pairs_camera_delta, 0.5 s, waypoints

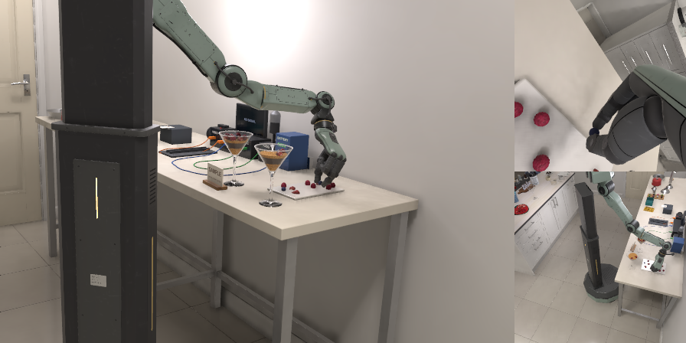R 212 28 1782, -40 91 11, 60 35 -72, 2, tips 20 40 149, 22 70 150, 8 53 88, -13 48 78. Base. Camera 478, 5 -97 -23

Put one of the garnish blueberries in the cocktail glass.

position x=-46 y=-113 z=-89 rotation rx=-1.9 ry=-14.7 rz=-5.9 grip=-2 thumb thumb_x=+0 thumb_y=+2 thumb_z=-1 index index_x=+1 index_y=-2 index_z=-1 middle middle_x=+0 middle_y=+0 middle_z=+0 ring ring_x=+0 ring_y=+0 ring_z=+1 | base forward=+0 left=+0 turn_left=+0.0
